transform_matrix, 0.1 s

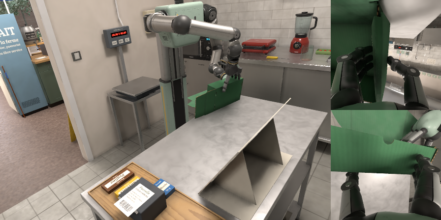R 494 20 1018, -28 19 -94, -22 94 26, 126, tips 0 -76 145, 23 74 146, 0 74 147, -23 74 146. L 461 136 941, 95 -19 -25, 19 98 0, 28, tips 0 9 143, 23 -37 146, 0 -37 146, -23 -37 146. Base. Camera 1393 -991 1516, -78 45 -44, 55 83 -11
right matrix: -0.933 -0.224 -0.281 0.494 -0.283 0.940 0.190 0.020 0.221 0.257 -0.941 1.018; gripper: 0.126; thumb: 0.000 -0.076 0.145; index: 0.023 0.074 0.146; middle: 0.000 0.074 0.147; ring: -0.023 0.074 0.146
left matrix: -0.243 0.191 0.951 0.461 0.047 0.982 -0.185 0.136 -0.969 -0.001 -0.248 0.941; gripper: 0.028; thumb: 0.000 0.009 0.143; index: 0.023 -0.037 0.146; middle: 0.000 -0.037 0.146; ring: -0.023 -0.037 0.146
base: 0.000 0.000 0.000

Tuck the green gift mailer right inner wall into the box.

right matrix: -0.933 -0.224 -0.282 0.492 -0.273 0.951 0.145 0.018 0.236 0.212 -0.948 1.010; thumb: 0.000 -0.075 0.145; index: 0.023 0.073 0.146; middle: 0.000 0.073 0.147; ring: -0.023 0.054 0.152
left matrix: -0.242 0.193 0.951 0.460 0.046 0.981 -0.187 0.138 -0.969 -0.002 -0.246 0.941; gripper: 0.012; thumb: 0.000 -0.015 0.129; index: 0.023 -0.019 0.143; middle: 0.000 -0.020 0.143; ring: -0.023 -0.021 0.143
